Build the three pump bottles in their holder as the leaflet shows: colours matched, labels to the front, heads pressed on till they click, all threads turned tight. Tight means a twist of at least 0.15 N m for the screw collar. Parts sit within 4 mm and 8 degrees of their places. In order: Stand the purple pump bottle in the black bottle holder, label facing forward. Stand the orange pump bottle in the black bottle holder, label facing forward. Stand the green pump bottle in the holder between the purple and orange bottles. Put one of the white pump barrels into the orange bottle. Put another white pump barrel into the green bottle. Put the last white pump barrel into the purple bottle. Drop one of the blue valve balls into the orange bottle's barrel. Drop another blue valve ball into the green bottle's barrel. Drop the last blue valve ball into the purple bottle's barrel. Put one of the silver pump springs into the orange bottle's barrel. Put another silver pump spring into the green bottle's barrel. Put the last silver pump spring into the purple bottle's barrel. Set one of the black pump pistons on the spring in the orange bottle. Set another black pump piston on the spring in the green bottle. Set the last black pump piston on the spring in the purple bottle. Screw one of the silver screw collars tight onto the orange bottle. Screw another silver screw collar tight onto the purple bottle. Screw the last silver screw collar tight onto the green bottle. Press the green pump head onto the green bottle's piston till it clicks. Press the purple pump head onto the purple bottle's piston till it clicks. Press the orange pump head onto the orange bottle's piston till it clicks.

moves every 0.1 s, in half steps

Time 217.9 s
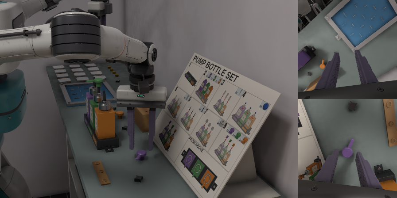C520 R496622481500600500400500508041e468533415 L455575598500600500520500598036e396533637

hold
L500500500
hold
R500502500
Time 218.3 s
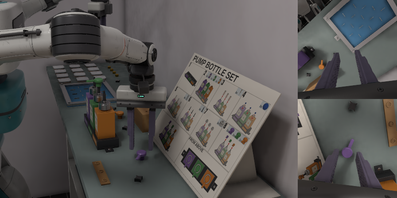C520 R496622481500600500400500508041e468533415 L455576599500600500520500598036e395533637

R502512500
R502524500
R500528500
R500522500
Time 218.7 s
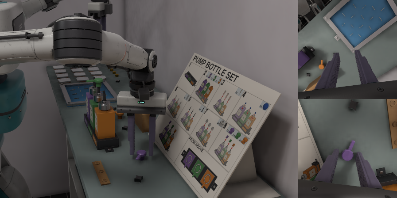C520 R497626481500600500400500508041e468535416 L455576599500600500520500598036e395533637

R500512500
hold
hold
R500500500500500500474
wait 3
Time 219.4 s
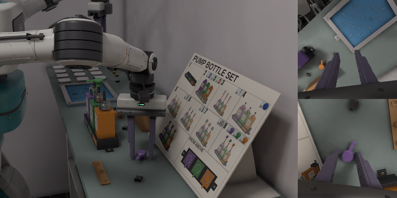C520 R497627481500600500400500508034e469536416 L455576599500600500520500598036e395533637

hold
hold
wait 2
R497470505500504500500
R494440509500510500500
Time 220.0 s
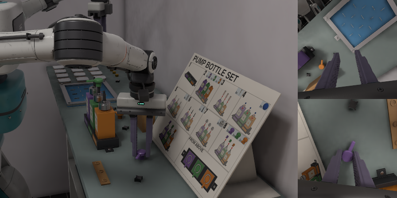C520 R496625481500600500400500509026e468535416 L455576599500600500520500598036e395533637

R486420521500518500500
R476414534500522500500e496454517
R469416546500524500500e495448526
R464420553500526502500
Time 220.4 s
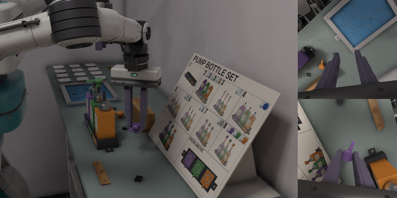C520 R492607488501600500403501525026e467525419 L455576599500600500520500598036e395533637

R461424557500526502500
R460430562500528500500
R458436564500528500500
R455438567500528502500
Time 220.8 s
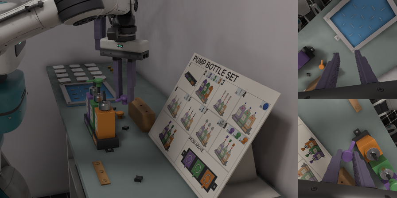C520 R483591502501600500410501544026e466515429 L455576599500600500520500598036e395533637

R453442569500528502500
R452446572500528500500e485456565
R450450574500528500500e482458567
R449456576502528500500e480464570
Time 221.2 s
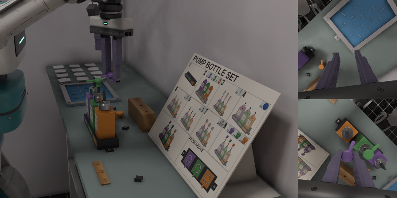C520 R473580515500600499420500561026e463506443 L455576599500600500520500598036e395533637

R447464579502526500500
R448474581502524500500
R451496576500522500500
R455518567500520502500
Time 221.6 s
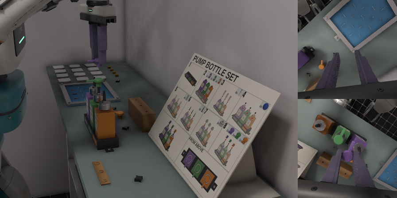C520 R462573532500600500434501575026e458502460 L455576599500600500520500598036e395533637

R471532545502516500500
R486538521502510500500
R497528505
R500516500
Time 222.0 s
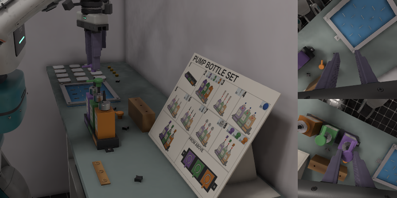C520 R456580541500600500442500582026e458503466 L455576599500600500520500598036e395533637

hold
hold
hold
R500510502
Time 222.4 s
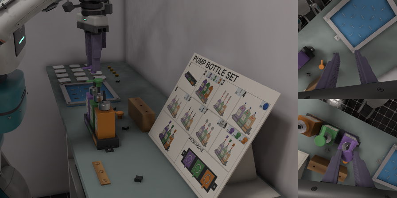C520 R456581541500600500442500581026e458504466 L455576599500600500520500598036e395533637

R500518502
R500520502
R500518500
hold
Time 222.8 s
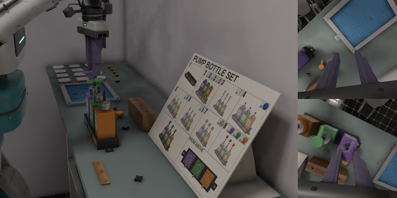C520 R456585541500600500442500581026e459505467 L455576599500600500520500598036e395533637

hold
R500500500
hold
R500502500
R500508500
R500514500
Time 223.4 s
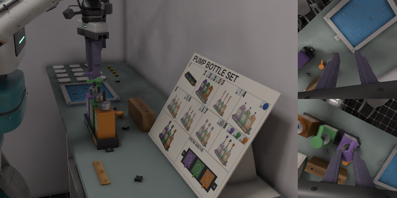C520 R456587541500600500442500581026e459505467 L455576599500600500520500598036e395533637

R500518500
R500520500
R500526498
R500528498
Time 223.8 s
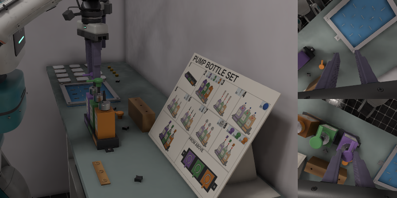C520 R456587541501600501442500581026e459506467 L454576599500600500520500598036e395533637

R500530498
L502502502
hold
hold
R499514496
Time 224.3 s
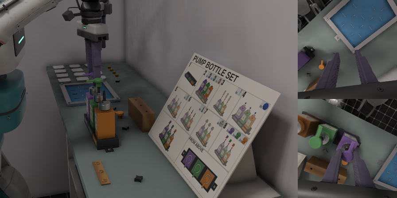C520 R456587541501600501442500581026e459506467 L454576599500600500520500598036e395533637

R499500496
R500488498
R500478498
R500482500
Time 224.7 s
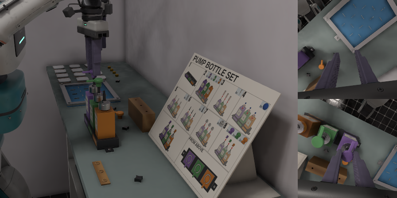C520 R456584541500600500442500581026e459505467 L455576599500600500520500598036e395533637

hold
hold
hold
R498506500
R500512500
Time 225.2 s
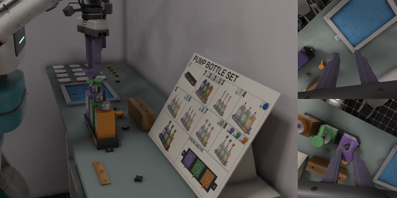C520 R456584541500600500442500581026e459505467 L455576599500600500520500598036e395533637

R500514500
R500510500500500500511
R500506500
hold
